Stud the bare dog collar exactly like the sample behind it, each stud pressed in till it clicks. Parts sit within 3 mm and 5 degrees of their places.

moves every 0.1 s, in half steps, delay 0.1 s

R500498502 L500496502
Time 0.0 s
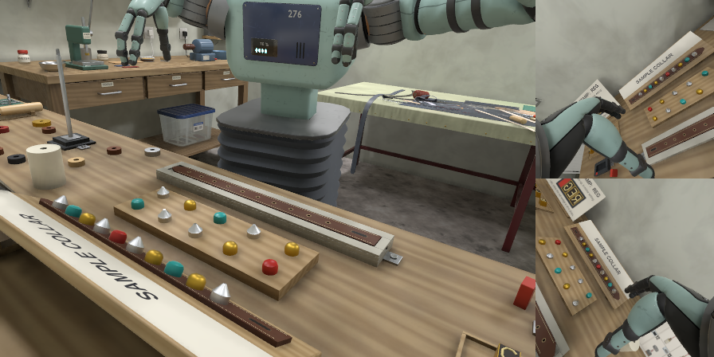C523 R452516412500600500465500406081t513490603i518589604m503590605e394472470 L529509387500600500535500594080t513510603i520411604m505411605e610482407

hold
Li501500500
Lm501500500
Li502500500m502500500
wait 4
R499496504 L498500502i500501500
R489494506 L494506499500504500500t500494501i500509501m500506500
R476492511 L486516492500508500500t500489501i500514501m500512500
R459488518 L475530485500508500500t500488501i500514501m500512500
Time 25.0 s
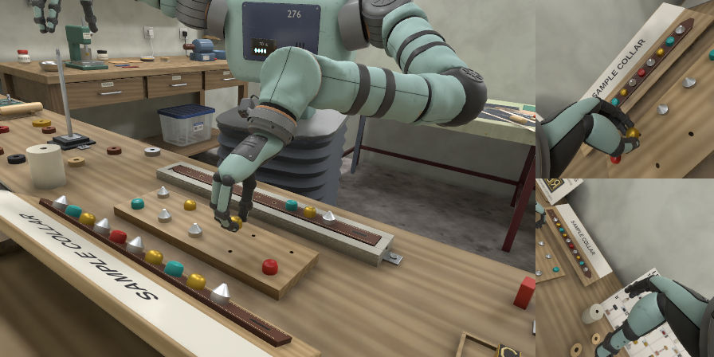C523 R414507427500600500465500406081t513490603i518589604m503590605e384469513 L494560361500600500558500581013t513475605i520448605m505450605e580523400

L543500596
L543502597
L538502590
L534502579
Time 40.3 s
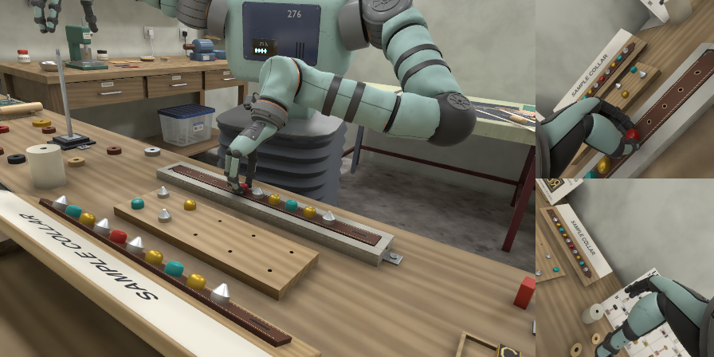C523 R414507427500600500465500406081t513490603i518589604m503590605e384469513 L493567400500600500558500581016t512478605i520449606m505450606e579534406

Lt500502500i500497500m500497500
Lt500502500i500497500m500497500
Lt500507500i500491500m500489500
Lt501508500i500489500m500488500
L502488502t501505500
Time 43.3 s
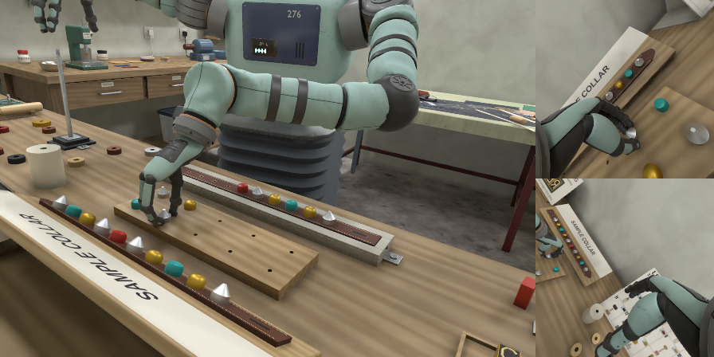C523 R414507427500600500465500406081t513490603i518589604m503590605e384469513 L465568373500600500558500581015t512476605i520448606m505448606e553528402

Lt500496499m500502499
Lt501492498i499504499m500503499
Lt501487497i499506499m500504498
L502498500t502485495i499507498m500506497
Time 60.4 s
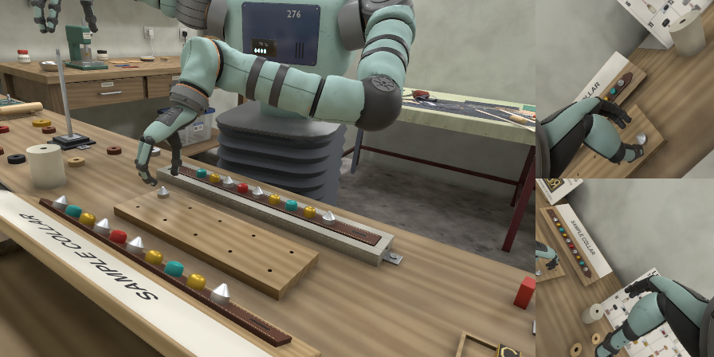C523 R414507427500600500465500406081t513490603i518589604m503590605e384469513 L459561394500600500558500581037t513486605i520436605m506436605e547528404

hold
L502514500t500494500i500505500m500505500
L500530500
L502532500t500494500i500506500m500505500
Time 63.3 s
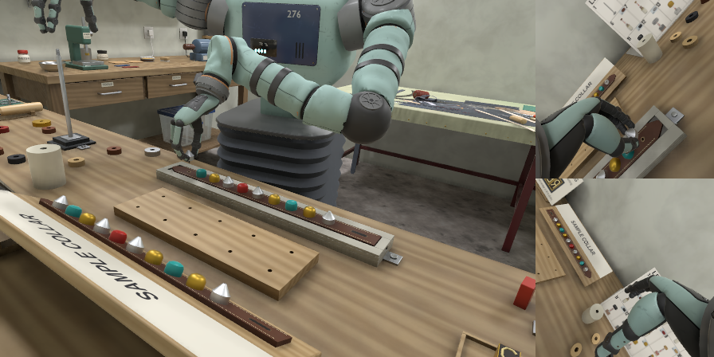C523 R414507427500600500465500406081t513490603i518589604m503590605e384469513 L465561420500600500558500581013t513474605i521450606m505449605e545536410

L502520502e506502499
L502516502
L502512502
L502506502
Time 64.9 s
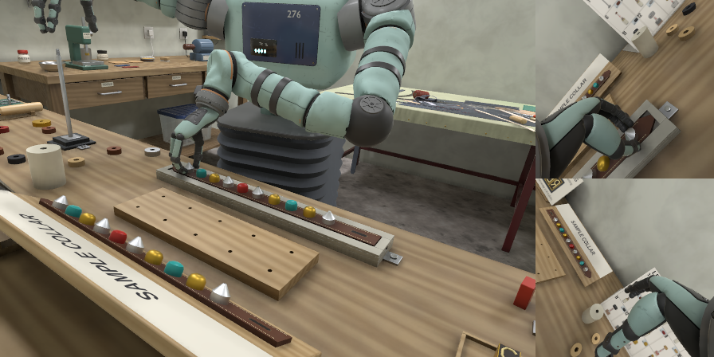C523 R414507427500600500465500406081t513490603i518589604m503590605e384469513 L465567420500600500558500581030t512483605i521440606m506440605e547537410

L504482499
L502470502
L503460504
L504466501
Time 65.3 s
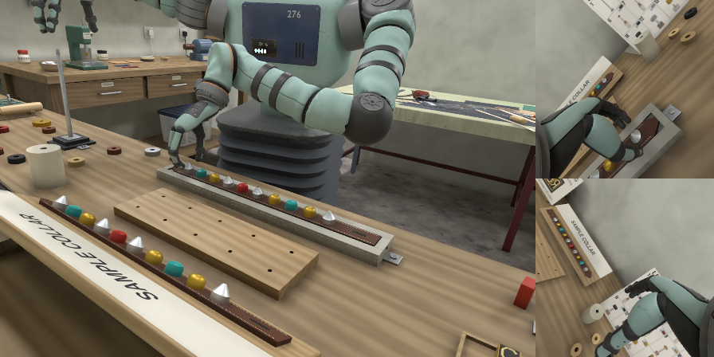C523 R414507427500600500465500406081t513490603i518589604m503590605e384469513 L465562420500600500558500581037t512485605i520436606m506436605e546536409

L506476501
L506486501
hold
hold
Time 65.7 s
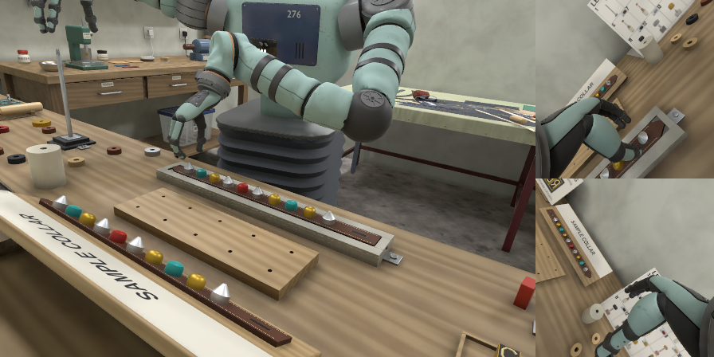C523 R414507427500600500465500406081t513490603i518589604m503590605e384469513 L466559420500600500558500581037t512485605i520436606m506436605e545535409

Lt501500500
Lt513494500i501492500m500496501
Lt535477494i502473496m500483502
Lt544459480i502455485m499462498
Lt531446467i501457479m498450487
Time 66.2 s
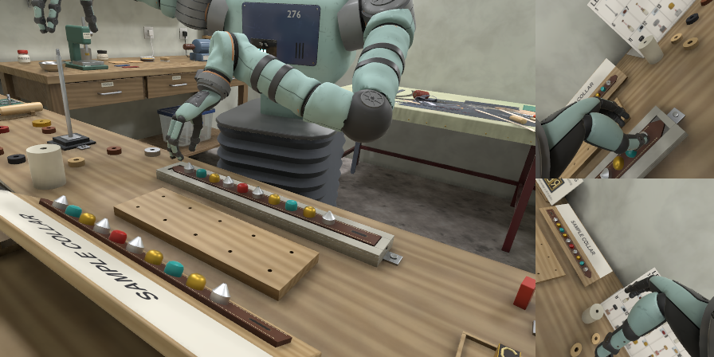C523 R414507427500600500465500406081t513490603i518589604m503590605e384469513 L466559420500600500558500581040t545467600i522410602m505418608e545535409

Lt504447462i500474484m498459483
Lt488464474i500489491m499477486
Lt490486490i500494494m500490492
Lt496499501i497505505m499500500
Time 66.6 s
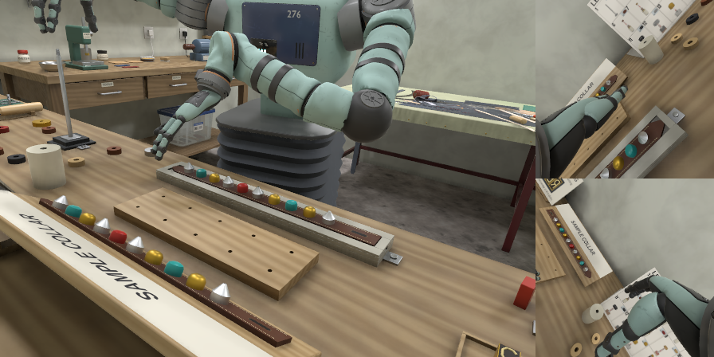C523 R414507427500600500465500406081t513490603i518589604m503590605e384469513 L466559420500600500558500581023t551416564i522383585m504377591e545535409

Lt497512508i492530519m499530514
Lt489523511i493559523m500572505
Lt479533506i496568512m502578475
Lt472537496i499546502m502554461
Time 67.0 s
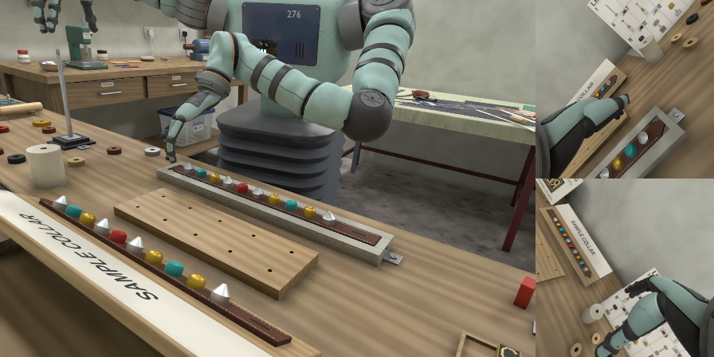C523 R414507427500600500465500406081t513490603i518589604m503590605e384469513 L466559420500600500558500581000t539436575i514434608m503444596e545535409

hold
Lt488515495
Lt495506499i500502499m500501494
Lt498502498i500504499
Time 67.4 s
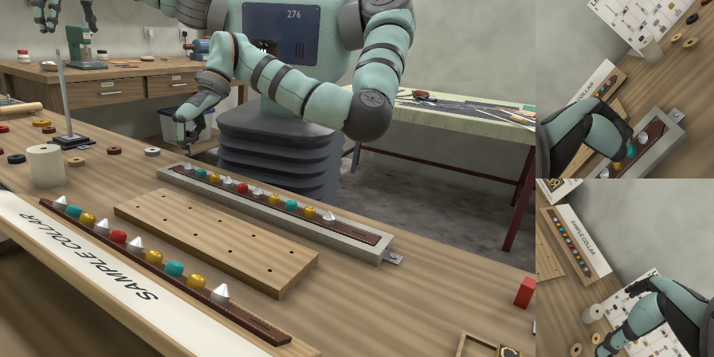C523 R414507427500600500465500406081t513490603i518589604m503590605e384469513 L466559420500600500558500581000t519462569i514457605m505464565e545535409

L502502502
L502508502i501503499
L502512502i500501500
L502512502
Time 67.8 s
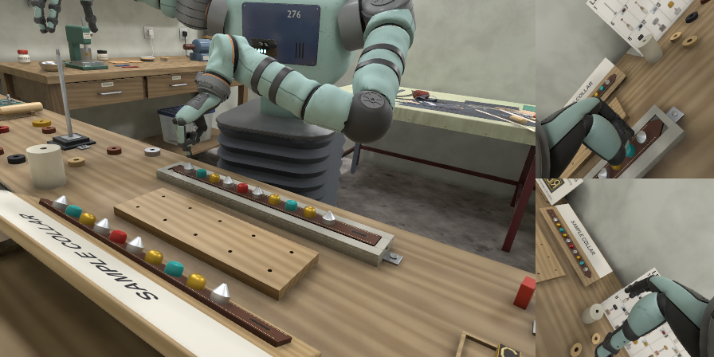C523 R414507427500600500465500406081t513490603i518589604m503590605e384469513 L466561420500600500558500582000t518463567i515460604m505464563e546536409

L502508502
L502506502
L502508502i500501500
L502510502
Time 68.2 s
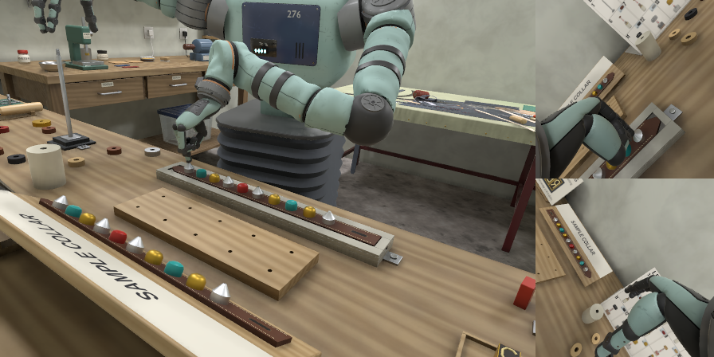C523 R414507427500600500465500406081t513490603i518589604m503590605e384469513 L466563420500600500558500581000t518463567i514459605m505464563e546537410

L505510503
L505514503
L505518505
L505520505
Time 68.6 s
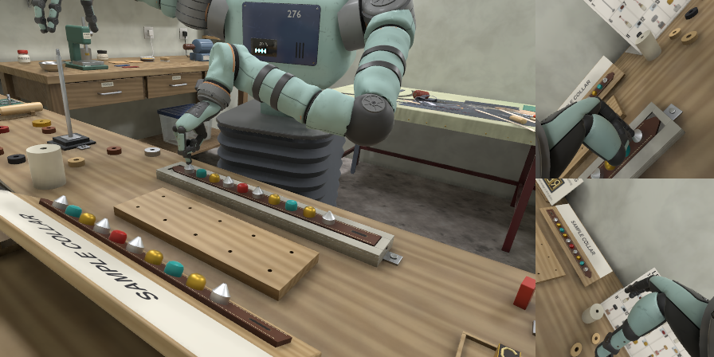C523 R414507427500600500465500406081t513490603i518589604m503590605e384469513 L466564419499600499558501582000t518463567i514460605m505464563e547537410

L505524507i500499500
L505528507
Li500499500
Li500499500
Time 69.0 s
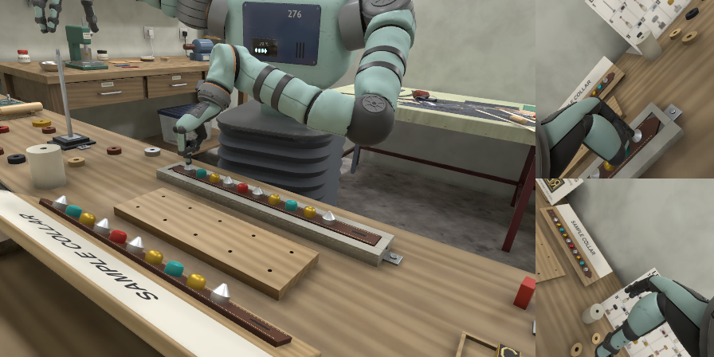C523 R414507427500600500465500406081t513490603i518589604m503590605e384469513 L466564419499600499558502582000t518463567i515460604m505464563e547537410

Li500499500
Li500499500
L505524507
L505504507i500499500
L509486502
L529482484i500499500e528488484
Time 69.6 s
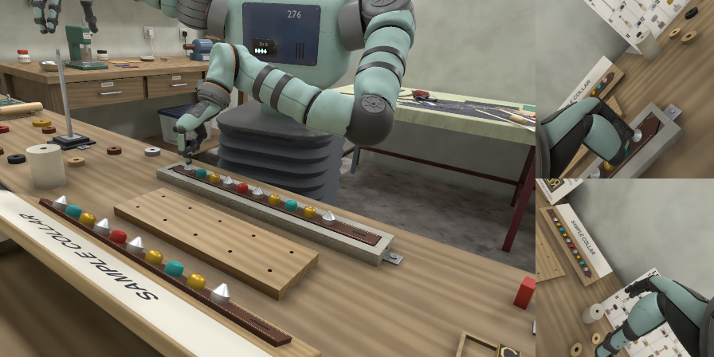C523 R414507427500600500465500406081t513490603i518589604m503590605e384469513 L466563419500600500558500581000t518463567i515461604m505464563e547537410

L551488470i500499500
L540502478i500499500
L515514493i500499500
L502516500i499500500
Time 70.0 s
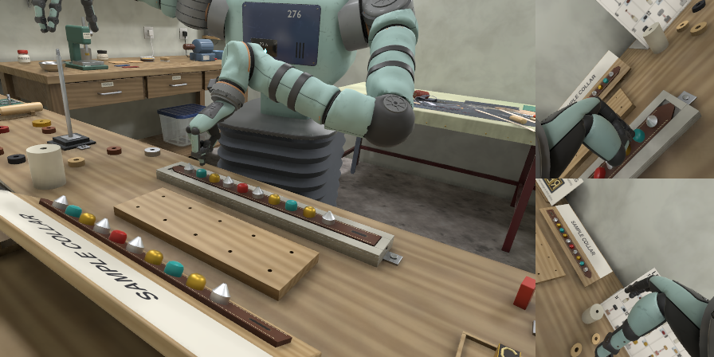C523 R414506427500600500465500406081t513490603i518589604m503590605e384469513 L473564415500600500558500581000t518463567i515462604m505464563e555536407

L500512502i499500500
L503512504i500499501
L503516504
L503518504i499496501
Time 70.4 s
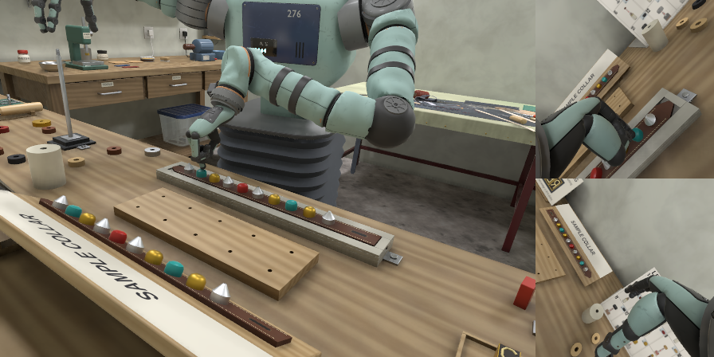C523 R414507427500600500465500406081t513490603i518589604m503590605e384469513 L473565414500600499558501582000t518463567i515463603m505464563e555537408

L503522506
L503528507i499497501
L504530509
L500498500500500500500i499496502
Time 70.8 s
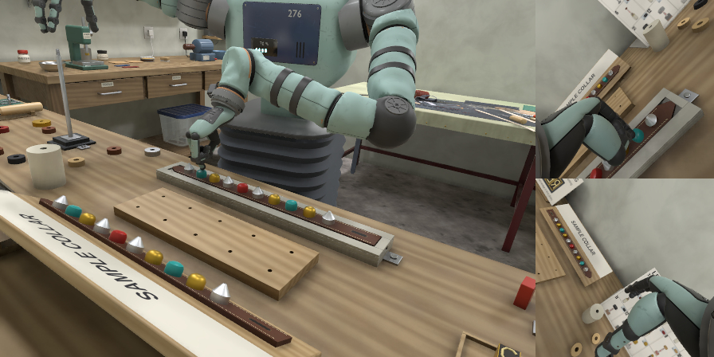C523 R414507427500600500465500406081t513490603i518589604m503590605e384469513 L473565414499600499558501582000t518463567i515464603m505464563e555537408

hold
Li499496502
hold
hold
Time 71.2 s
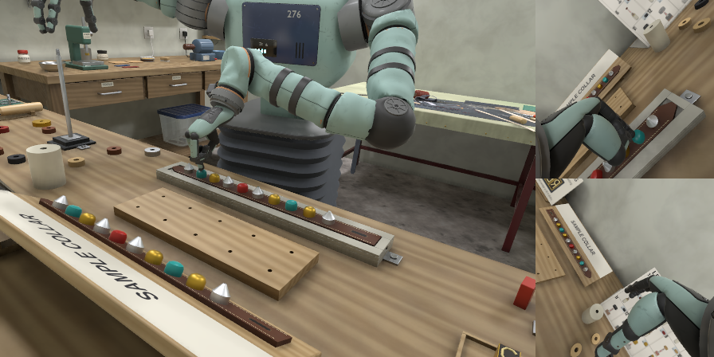C523 R414507427500600500465500406081t513490603i518589604m503590605e384469513 L473565414499600499558501582000t518463567i515461604m505464563e555537408

L503484504
L502472502i499496501
L502476500i500498501
Li500499500
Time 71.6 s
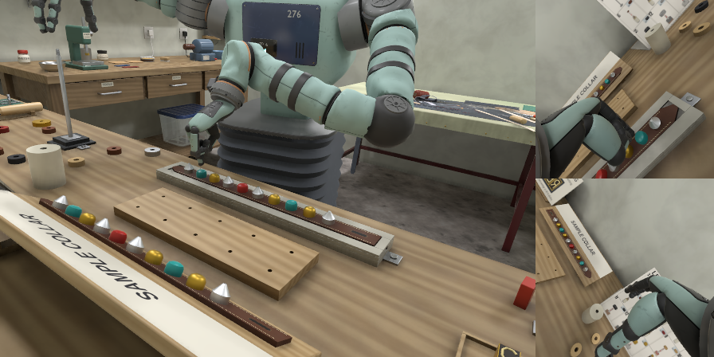C523 R414507427500600500465500406081t513490603i518589604m503590605e384469513 L473561414499600499558501582000t518463567i514460605m505464563e554536407

hold
Li500501500
L503498504
L501502506
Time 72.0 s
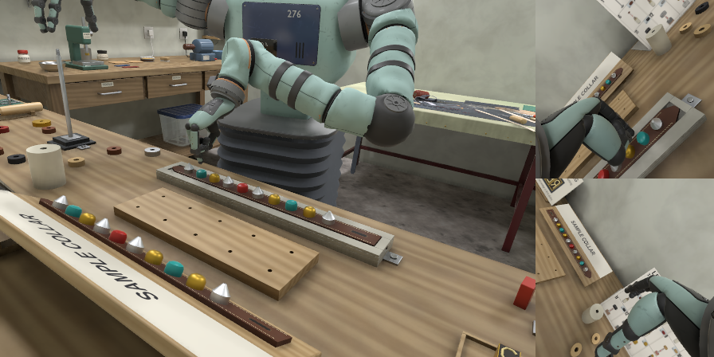C523 R414507427500600500465500406081t513490603i518589604m503590605e384469513 L473561414499600499558501582000t518463567i514459605m505464563e554536407

L502504508502500498500
L503502506
hold
hold
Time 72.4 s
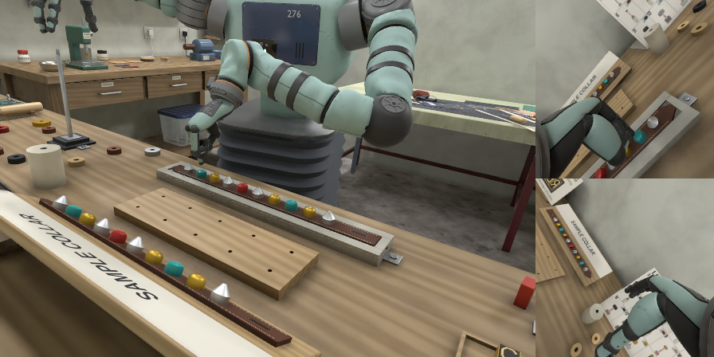C523 R414507427500600500465500406081t513490603i518589604m503590605e384469513 L473562415500600500558500582000t518463567i515460605m505464563e554536407

L515498493
L529498482
L535498479
L535498479
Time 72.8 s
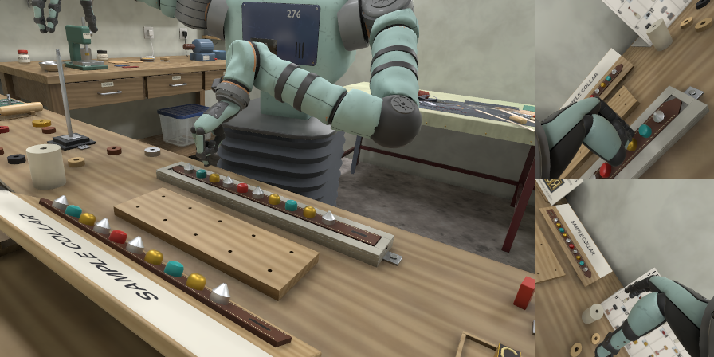C523 R414507427500600500465500406081t513490603i518589604m503590605e384469513 L477562412500600500558500582000t518463567i515460605m505464563e560536406

L522506488
L509512496
L502514502
L500512502
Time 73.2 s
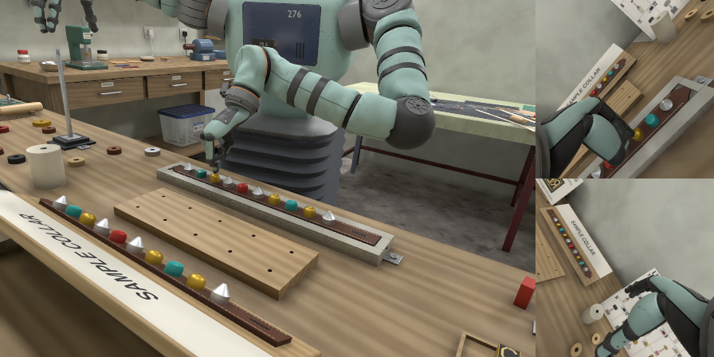C523 R414507427500600500465500406081t513490603i518589604m503590605e384469513 L480564410500600500558500582000t518463567i515461604m505464563e563537406

L503514504
L503518506i500498501
L505520505
L503524506i499497501
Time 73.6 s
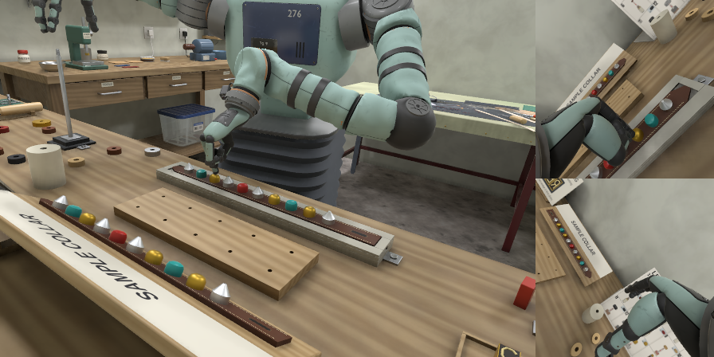C523 R414507427500600500465500406081t513490603i518589604m503590605e384469513 L480564410499600499558501582000t518463567i515461604m505464563e564537407

L503528506
L503532507
hold
L500498500500500500500i499496501
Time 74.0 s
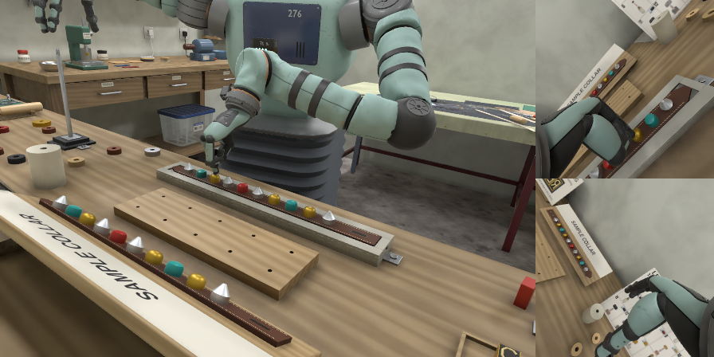C523 R414507427500600500465500406081t513490603i518589604m503590605e384469513 L480564410499600498557502582000t518463567i515462604m505464563e564537407

Li499495502
hold
Li500497501
L505498503
